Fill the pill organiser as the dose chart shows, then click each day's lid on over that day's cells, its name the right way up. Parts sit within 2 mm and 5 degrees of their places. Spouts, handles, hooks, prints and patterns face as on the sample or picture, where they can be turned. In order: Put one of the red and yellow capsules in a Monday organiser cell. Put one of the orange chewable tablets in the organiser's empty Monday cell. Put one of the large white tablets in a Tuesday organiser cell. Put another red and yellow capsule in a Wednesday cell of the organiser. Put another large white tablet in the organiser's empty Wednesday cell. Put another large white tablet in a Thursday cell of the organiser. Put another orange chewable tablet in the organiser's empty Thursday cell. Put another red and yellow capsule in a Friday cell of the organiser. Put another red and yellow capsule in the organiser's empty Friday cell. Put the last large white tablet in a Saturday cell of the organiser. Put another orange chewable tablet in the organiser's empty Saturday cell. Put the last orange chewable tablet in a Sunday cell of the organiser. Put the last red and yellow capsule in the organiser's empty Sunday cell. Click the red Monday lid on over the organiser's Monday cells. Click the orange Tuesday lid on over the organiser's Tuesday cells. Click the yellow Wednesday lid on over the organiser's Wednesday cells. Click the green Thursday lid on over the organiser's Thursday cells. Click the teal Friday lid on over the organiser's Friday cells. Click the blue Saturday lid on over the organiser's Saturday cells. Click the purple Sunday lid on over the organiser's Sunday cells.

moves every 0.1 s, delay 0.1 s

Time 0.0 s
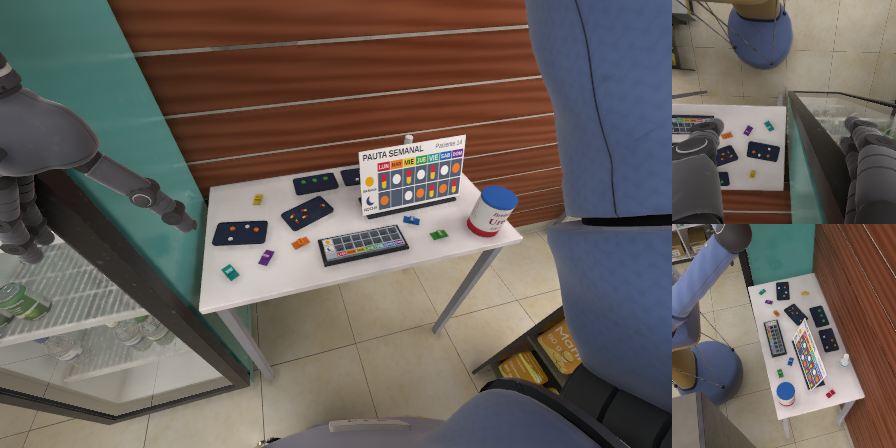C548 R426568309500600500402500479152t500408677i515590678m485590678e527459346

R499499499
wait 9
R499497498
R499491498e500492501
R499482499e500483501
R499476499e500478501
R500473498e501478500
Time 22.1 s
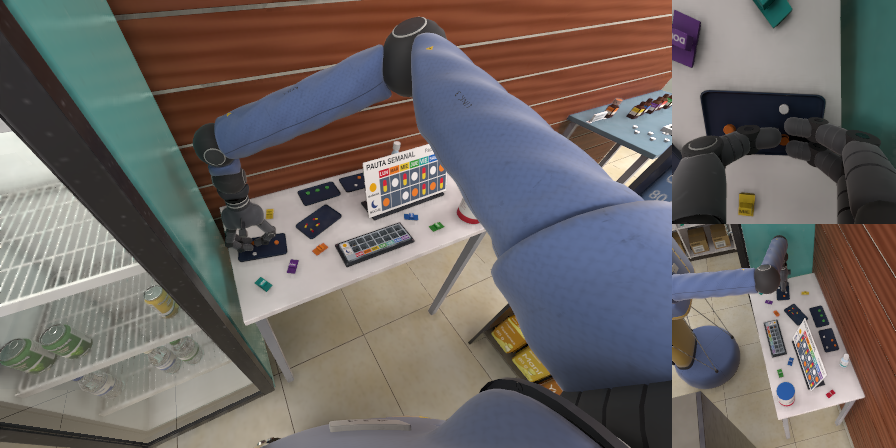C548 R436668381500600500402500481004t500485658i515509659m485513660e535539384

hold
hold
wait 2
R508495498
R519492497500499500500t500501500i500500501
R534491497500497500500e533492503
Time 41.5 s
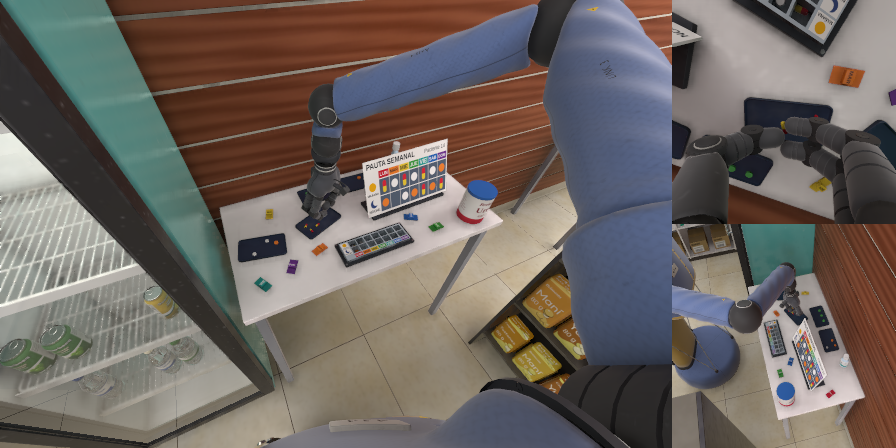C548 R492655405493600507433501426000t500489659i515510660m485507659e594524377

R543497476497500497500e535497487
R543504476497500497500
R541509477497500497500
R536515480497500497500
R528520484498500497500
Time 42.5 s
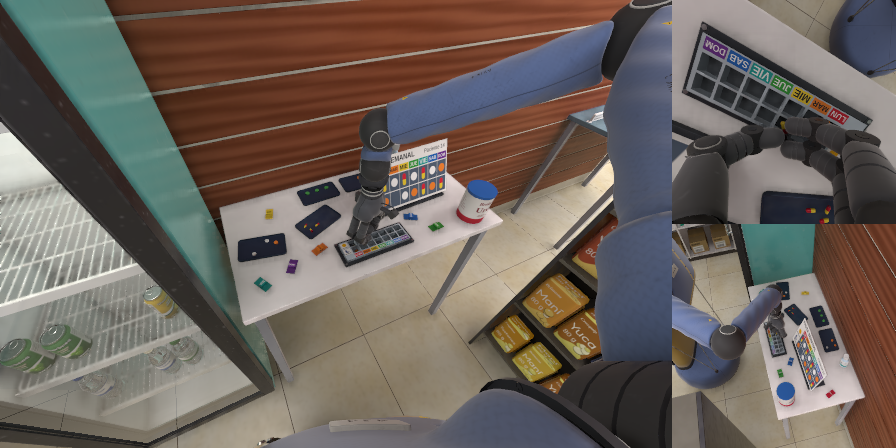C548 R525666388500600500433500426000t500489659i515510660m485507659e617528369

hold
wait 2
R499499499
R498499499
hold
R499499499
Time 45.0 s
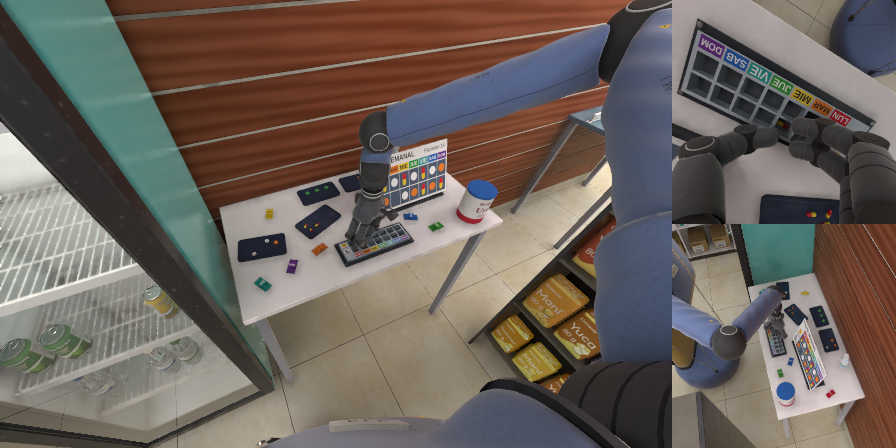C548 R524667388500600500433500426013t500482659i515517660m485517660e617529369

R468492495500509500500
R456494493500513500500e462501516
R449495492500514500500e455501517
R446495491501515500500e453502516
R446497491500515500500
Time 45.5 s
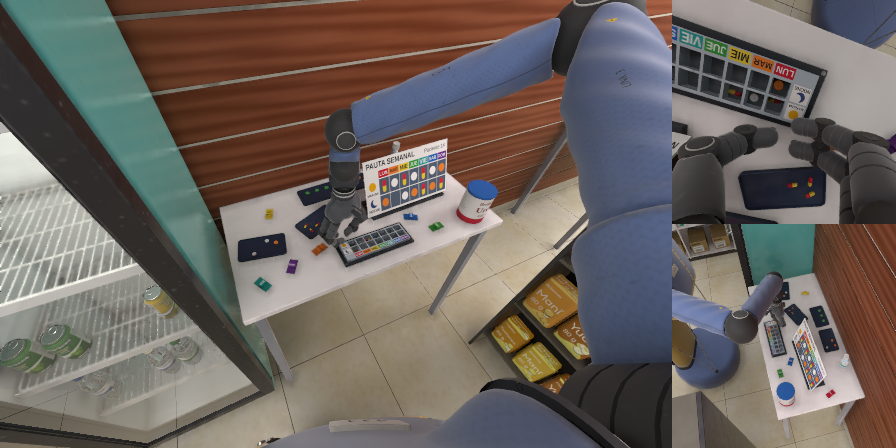C548 R503664385500600500419500441013t500482659i515517660m485517660e601528376

R446497492500515500500
R447499492500515500500e454510512
R446500491500516501500e452507509
R445500491501516501500
R446501491501515500500
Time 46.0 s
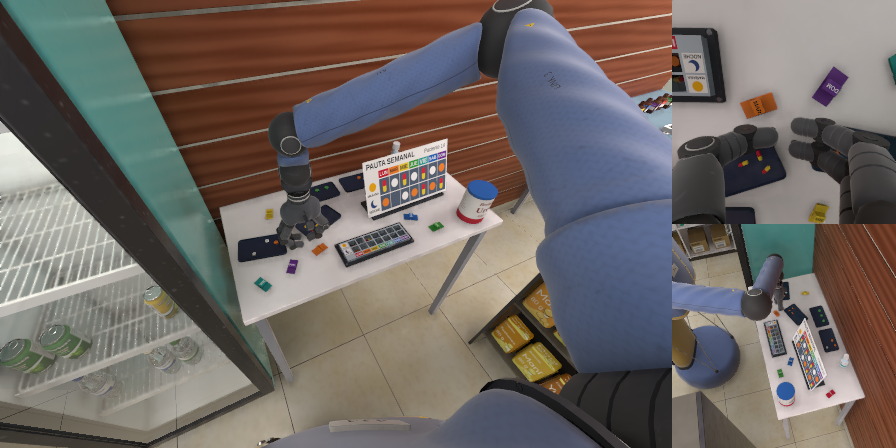C548 R474663381500600500405500468013t500482659i515517660m485517660e573531383

R447501492500515500500
R448502492500515501500e455512502
R452503492500513501500
R457503493501512500500
R467505494501509500500
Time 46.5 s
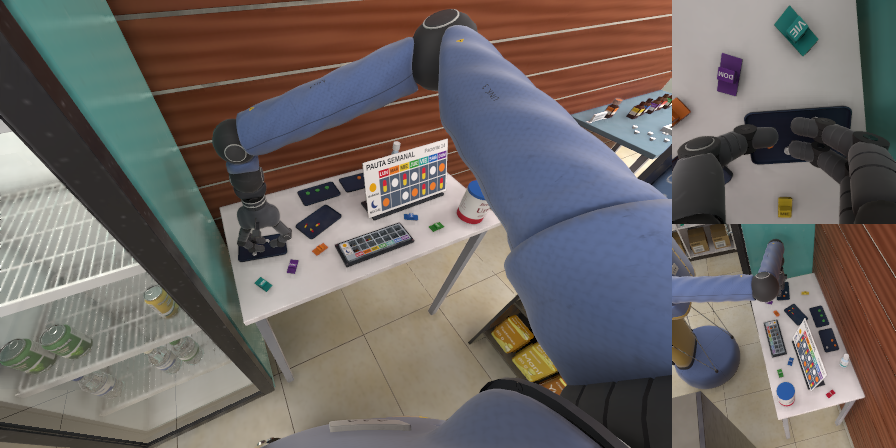C548 R447665377501600499400500495013t500482659i515517660m485517660e547537385

R477504495501506501500
R488503498500504501500
R495502499
hold
hold
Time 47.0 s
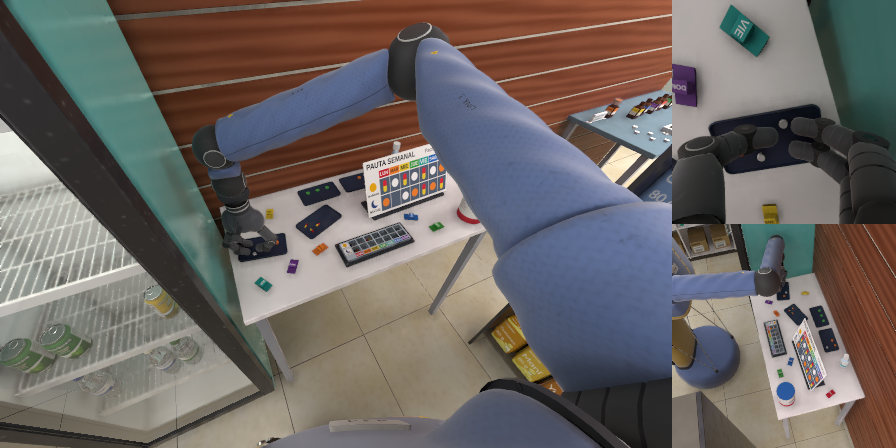C548 R438668376500600499400500504013t500482659i515517660m485517660e537541384

hold
hold
hold
R500499499
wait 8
R500502498
R500504498
R499505498
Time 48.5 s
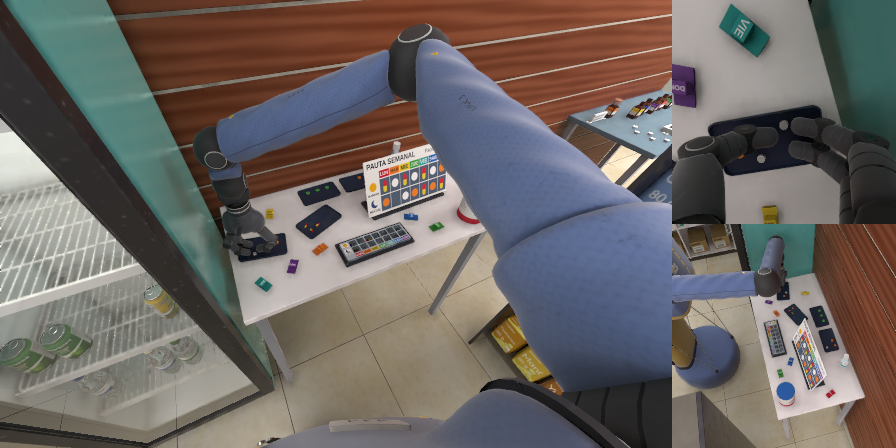C548 R438669376500600500400500503013t500482659i515517660m485517660e537542384

R499504499t500504500i500495500m500496500e499500500
R499502499t500505500e499500500
R499500499t500505500i500495500m500495500
R500501499t500504500i500495500m500495500
Rt500504500i500495500m500495500
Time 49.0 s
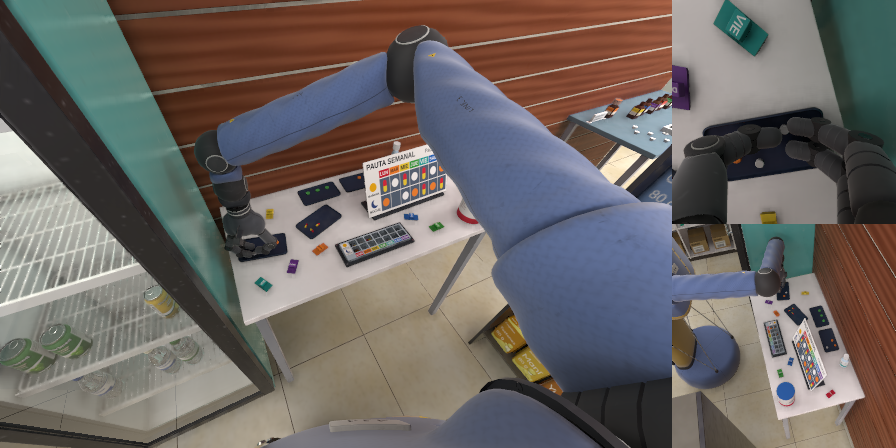C548 R438670376500600500400500503004t500486659i515513660m485512660e537542384

Rt500498500i500500499m500495500
Rt500500499i500498499m500501500
Rt500501498m500501499
Rt500502499i500497499
hold
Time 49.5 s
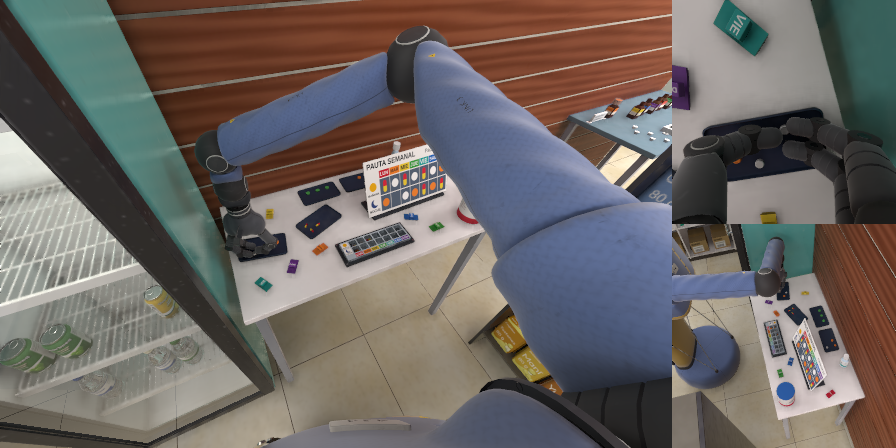C548 R438670376500600500400500503001t500487658i515512660m485509659e537542384

hold
R500498499
R500495499
R499491499
R499489499
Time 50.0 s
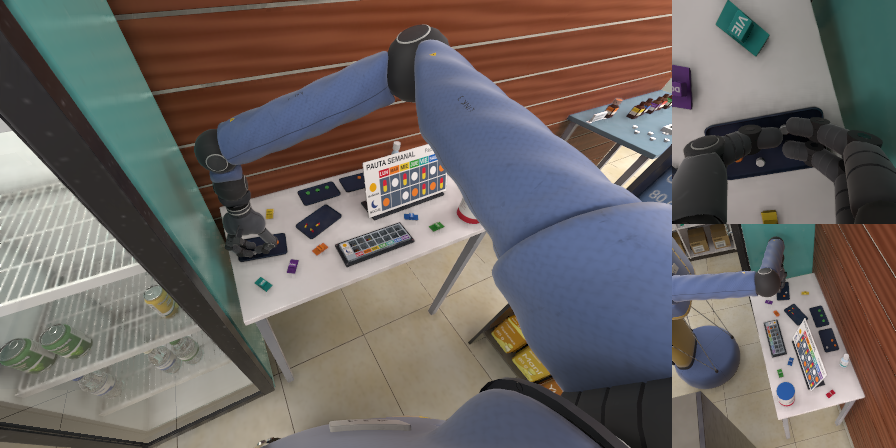C548 R438669376500600500400500503001t500487658i515512660m485509659e537542384

hold
R500497499
hold
hold
R507495499500499500500
R518492500501497500500
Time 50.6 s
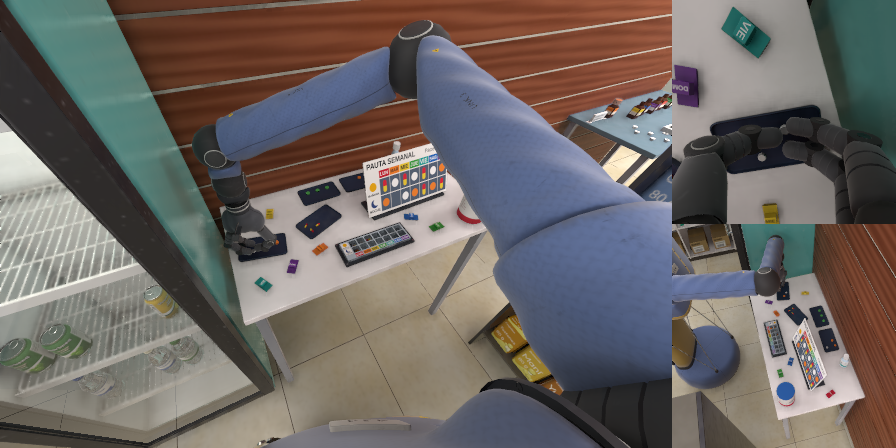C548 R438667376500600500400500503001t500487658i515512660m485509659e537540384

R532492502501495500500i500498500
R544493503500494500500m500500501e543490502
R551494503499493500500e550491501
R554495503499492499500t500501499e551493499
R554497504500492499500e553495497
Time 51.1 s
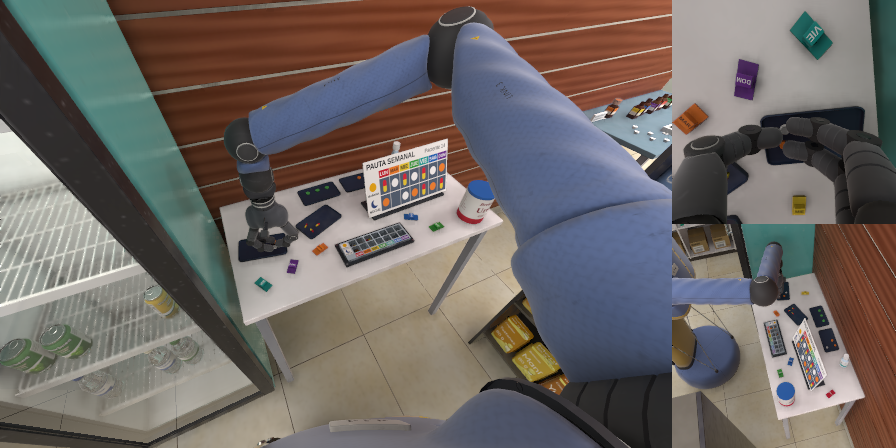C548 R457664377499600500400499494002t500487658i515512661m485510660e556536385

R554497504500493499500e551494494
R554497503500493499500e552493492
R554498503500492499500e553498491
R554498504500492499500t500501500i500499499e554499489
R555500503499493499500e552498486
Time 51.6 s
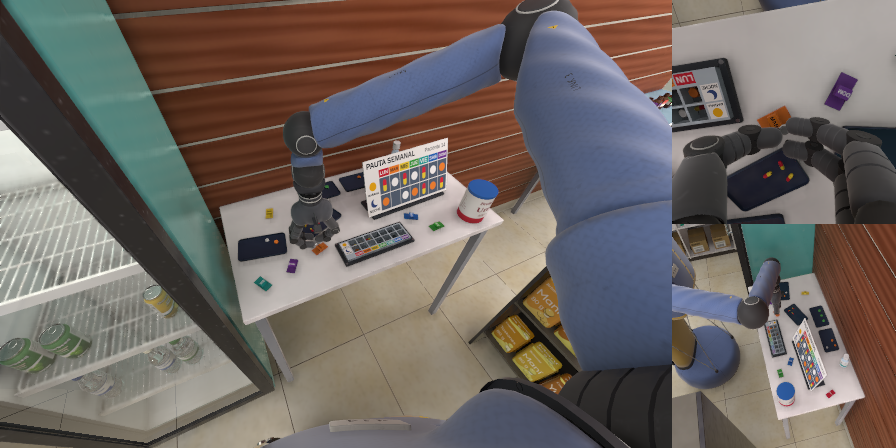C548 R487663379500600501402500479002t500486659i515511660m485510660e585532381

R555501503499493499500e553498483
R553500504500492500500e553500480
R548501504500493500500e545502481
R543503502500494499500e538503483
R533504502500496499500e530502486
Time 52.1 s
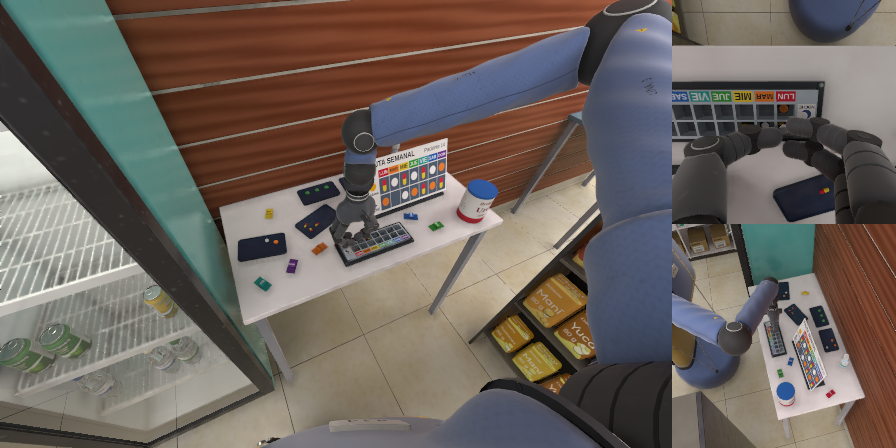C548 R516663382499600500406499465002t500486659i515511660m485509660e613531372

R522504501500497499500
R512502500
R504501500
R500500499
hold
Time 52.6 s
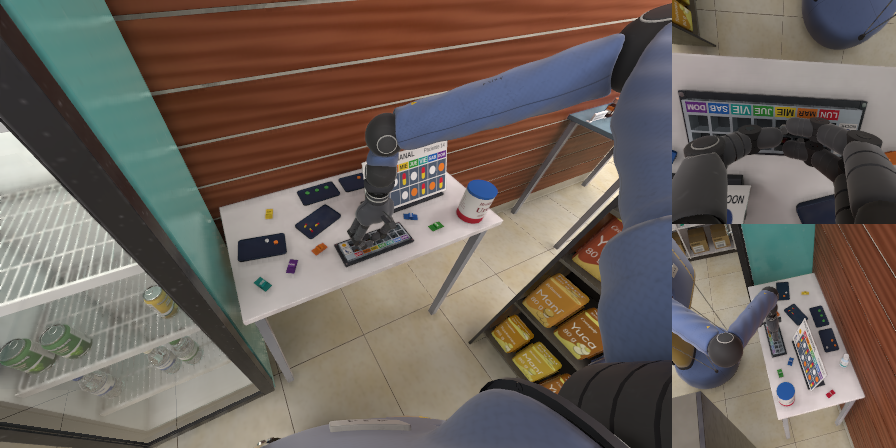C548 R528666383500600500408500461002t500486659i515511660m485509660e622532367

hold
hold
hold
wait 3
R499500500
R499501500i500499500
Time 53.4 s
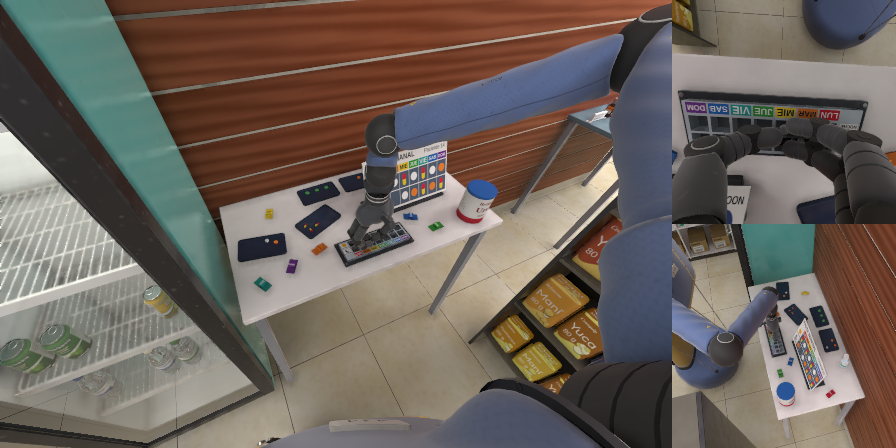C548 R528666382500600500408500461002t500486659i515511660m485509660e622532367

hold
Rt500499500i500501500m500501500
Rt500497500i500502500m500503500
Rt500496500i500504500m500504500
Rt500492500i500508500m500510500
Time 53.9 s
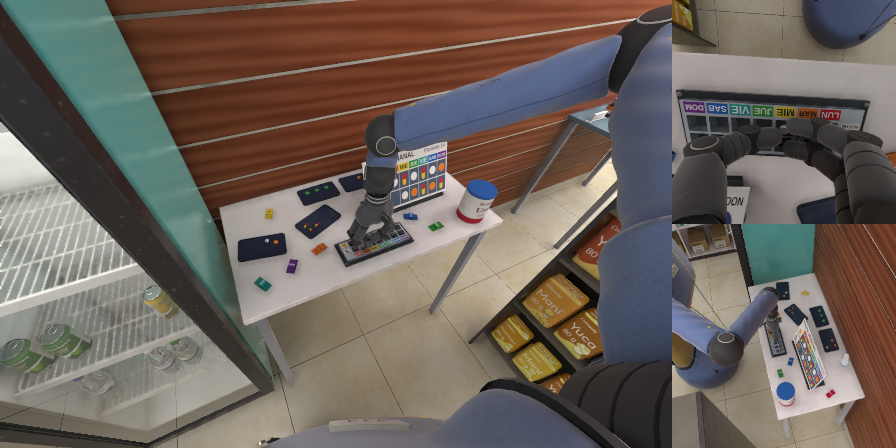C548 R527667383500600500408500461004t500485659i515512660m485510660e622532367

Rt500493500i500508500m500510500
Rm500507500
hold
hold
hold
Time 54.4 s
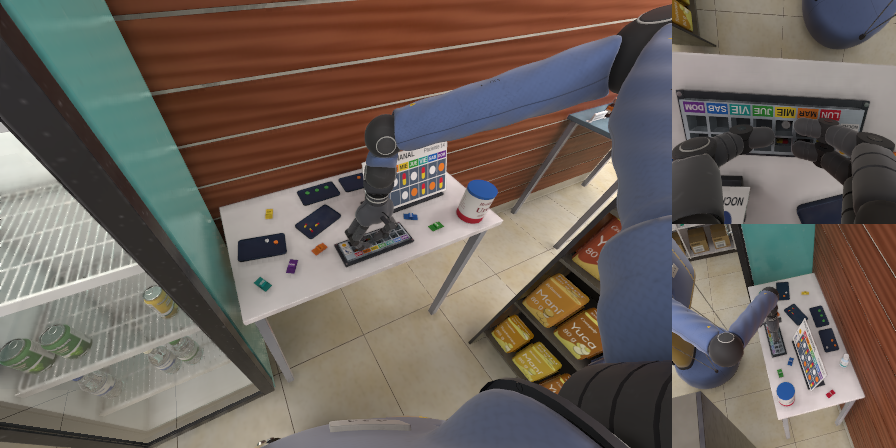C548 R527667383500600500408500461022t500477659i515521660m485521660e622533367

hold
R491495499500498500500t500505500i500496500m500496500
R480492499500496500500t500503499i500499499m500499500
R464492500501493500500t500504500i500497500m500497500
R452494500500491500500t500501500i500499500m500499500e457496519
R444495500500490500500i500499500e448497521
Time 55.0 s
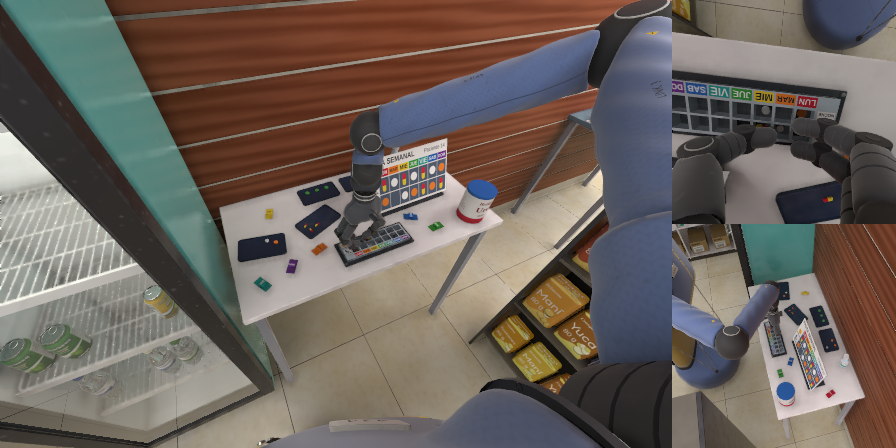C548 R516664383500600500411500454015t500481659i515519660m485519660e614532371

R442496500500490500500e447499519
R442498499500490500500i500499500m500499500e446502517
R443499500501489501500e447503514
R442498500501489501500t500501500e447500511
R442499499500489500500e445502509
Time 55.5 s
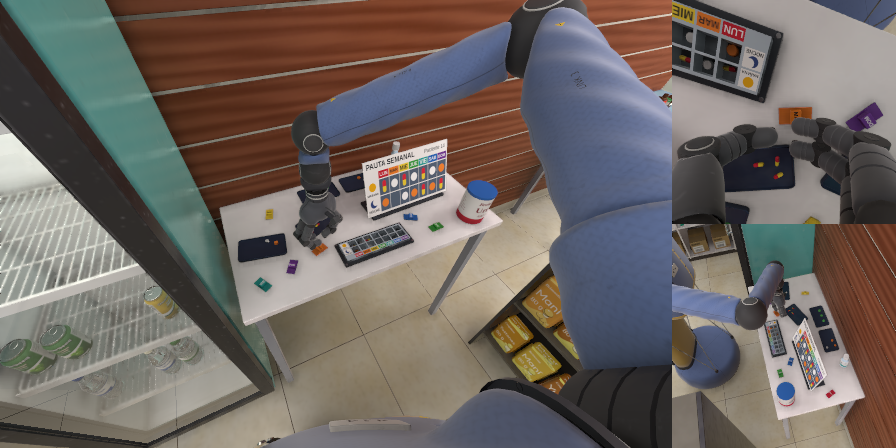C548 R485664384500600500422500437014t500481659i515518660m485518660e584531381

R442501500500489500500e446505507
R443501501501490501500e447505504
R448503499501491501500e451506502
R454504499500492501500
R465505499500493501500
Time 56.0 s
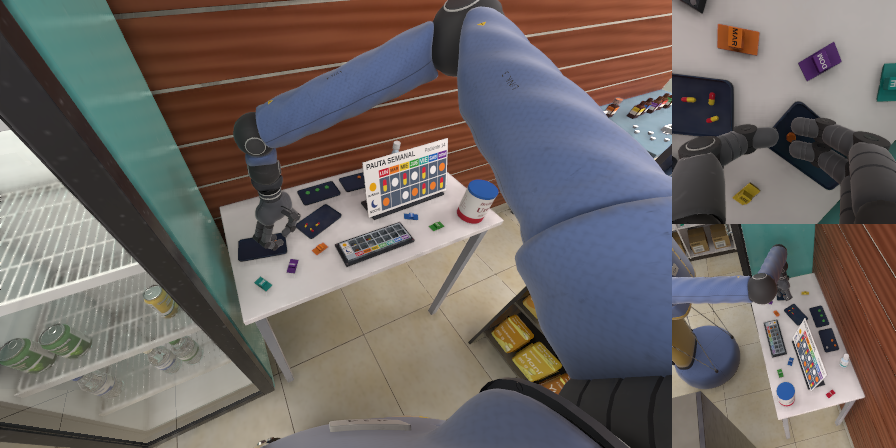C548 R456665384500600500435500424013t500482659i515517660m485517660e555531384

R476505499501495500500
R487503500
R495502500
R499500499500500501500
R500499498
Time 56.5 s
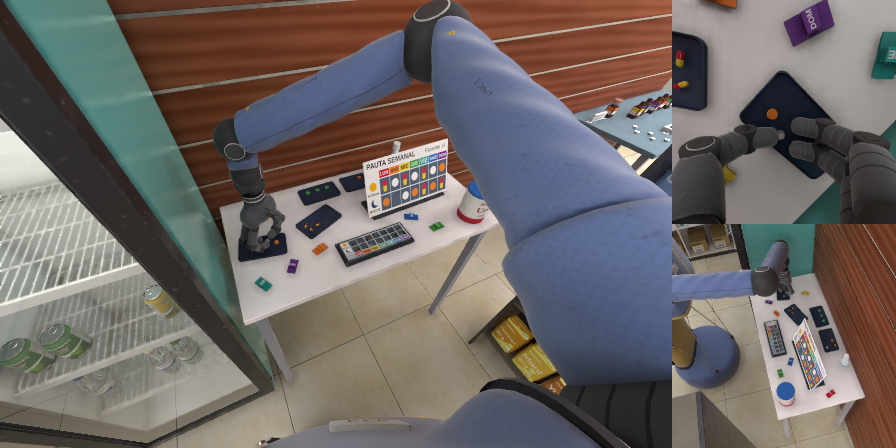C548 R447667385500600500440500420013t500482659i515517660m485517660e543533384

hold
hold
R499499499
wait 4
R500500501500505500500
R501501502500509500500
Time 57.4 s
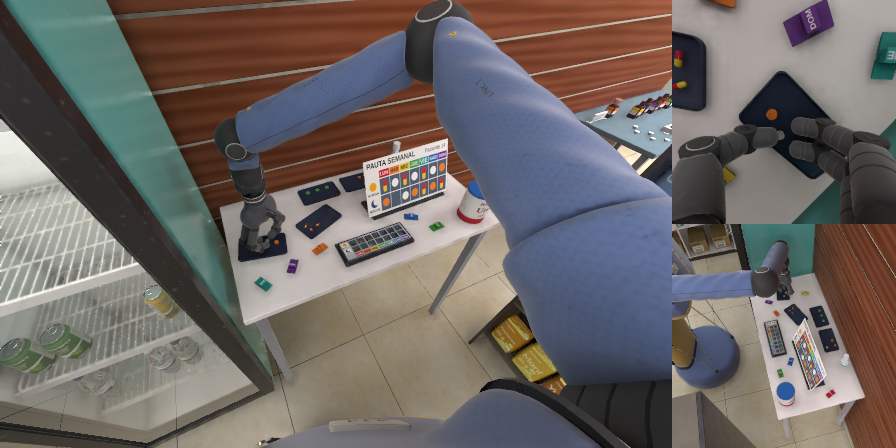C548 R447667385500600500440500420013t500482659i515517660m485517660e544534384

R501502501
R500502500500502500500
R499503499
R499503499t500504500i500496500m500496500
R499502499i500495500m500495500
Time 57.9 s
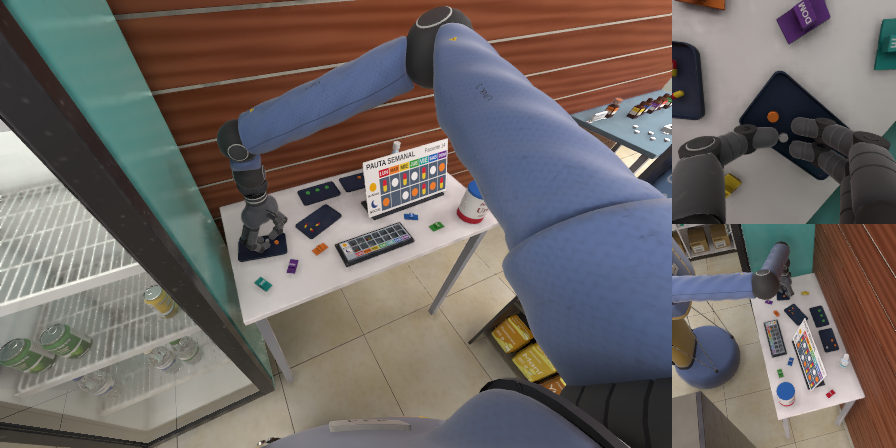C548 R447669385500600500433499425013t500482659i515517660m485517660e545536384

R500501499t500504500i500495500
Rt500504500i500495500m500495500
R500500499i500495500m500495500
Rt500498500i500495500m500501500
Rt500500499i500500499m500499499
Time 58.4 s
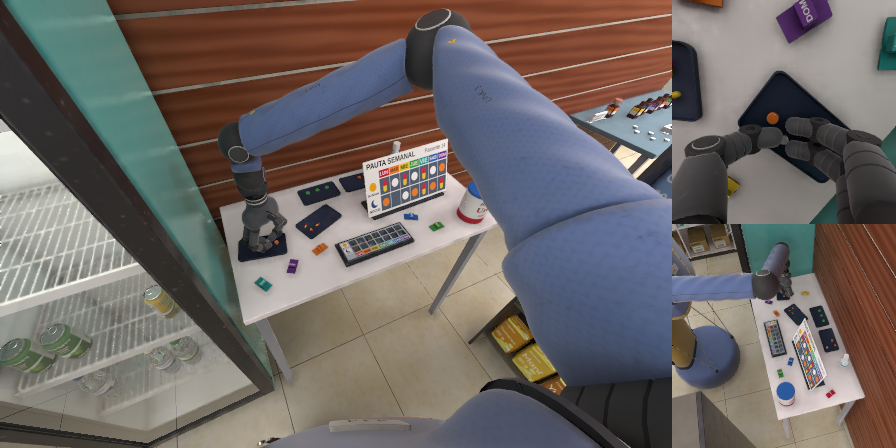C548 R447670385500600500433499425002t500487659i515510660m485513661e545537385

Rt500501498i500501499m500498498
Rt500502499i500501499
R499500499
Rm500497500
R499497499
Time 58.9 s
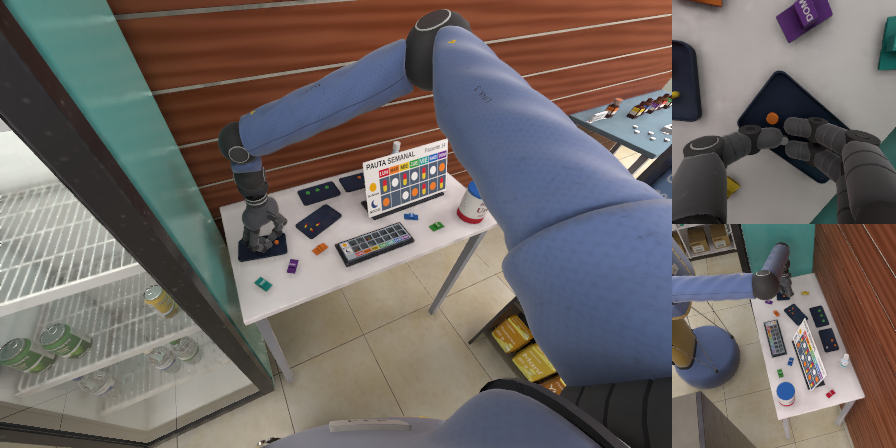C548 R447670385500600500433499425002t500487658i515509659m485512660e545537385

R499495499
R499492499e498493499
R500489499e499492499
R500491499
hold
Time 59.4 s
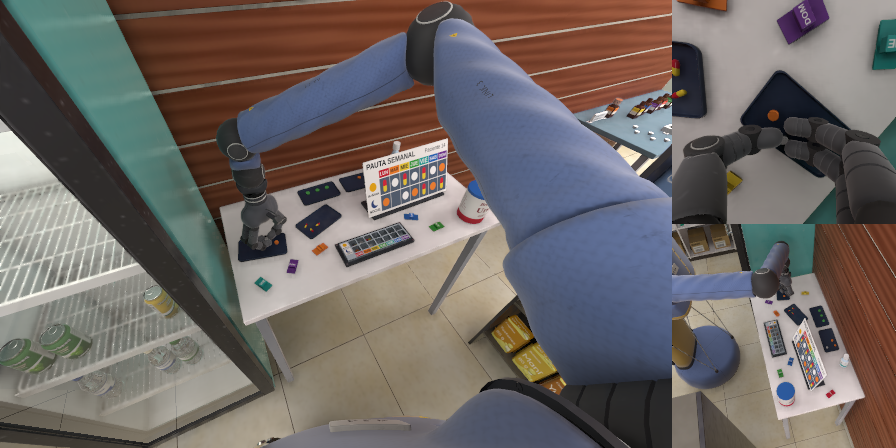C548 R447668385500600500433500425001t500487658i515509659m485512661e545534384

hold
hold
hold
R507496500500501499500t500501500m500498498
R517492501500503499500
R530491503500505500500
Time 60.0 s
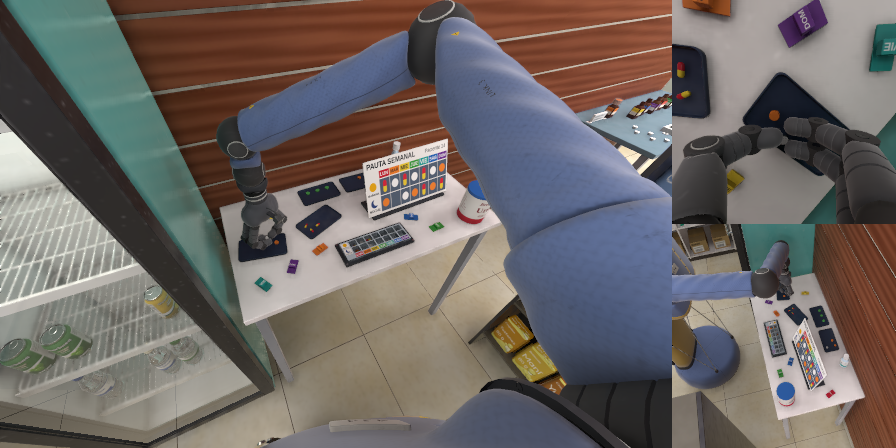C548 R449667386500600500433500426001t500487658i515509659m485512661e546534384

R542492504500506500500i500500501
R549494504500507500500e549496499
R551495504500507500500e548494496
R551496503500507500500
R552497502500508499500
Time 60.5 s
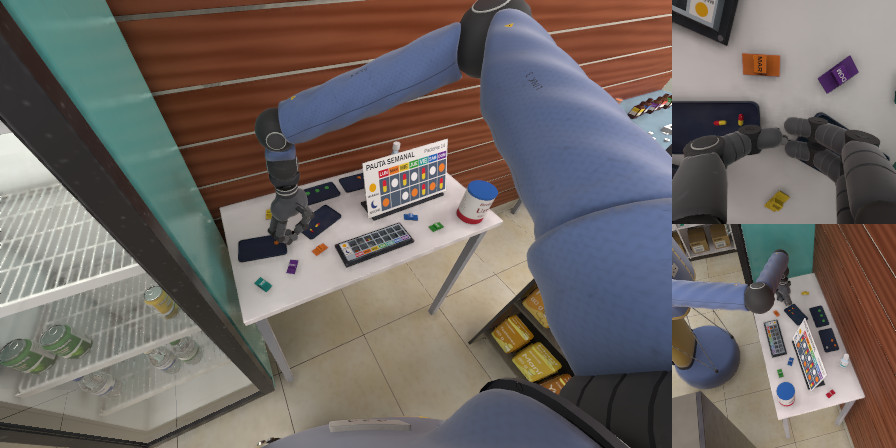C548 R471663388500600500425500434002t500487658i515509660m485512660e568530383

R552497502500508499500e551499491
R552498501500508499500e551498489
R552499500500508499500e551500487
R552500499500507499500e551502485
R552500498500507500500e549505483
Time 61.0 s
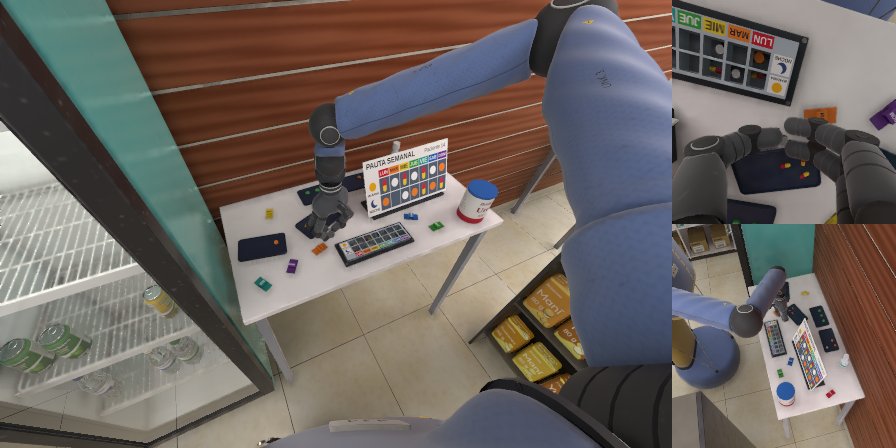C548 R500662389500600500416500446002t500487658i515509660m485512660e596529378

R551500498500508499500e547504482
R547502496499507499500e544503481
R541503496500506500500e538504481
R531503497500505500500e529505485
R521504498500503499500
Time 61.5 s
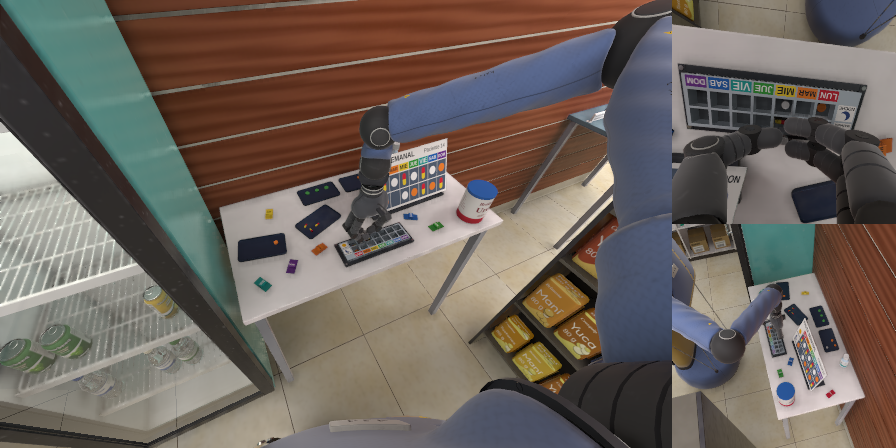C548 R526664388499600500410499457002t500487658i515509660m485512660e621531367

R511503499500502499500
R504501499
hold
R499499499
hold
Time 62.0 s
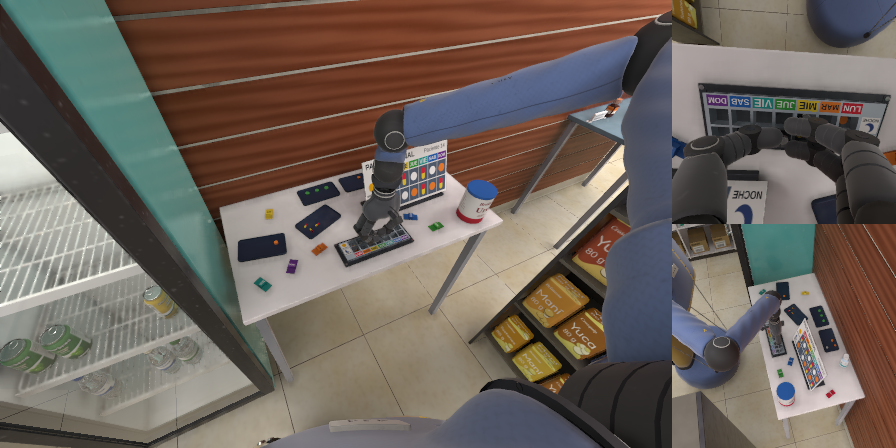C548 R533666387500600500408500461002t500487658i515509660m485512660e626532365

hold
R500500499
R500501499t500501500m500498499
Rt500501500m500499500
R500499499t500499500i500501500m500501500
Rt500497500i500503500m500502500
